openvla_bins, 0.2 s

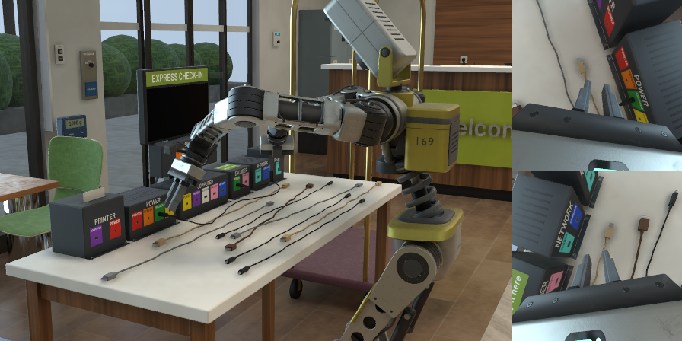R 71 -13 2269, -1 75 66, 100 -1 2, 21. L -227 92 1740, -43 90 -8, -51 -17 85, 21. Base. Camera 523, 0 -98 -20

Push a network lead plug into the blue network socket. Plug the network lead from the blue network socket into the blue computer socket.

139 125 141 128 156 134 49 127 130 121 128 99 122 49 128 128 128
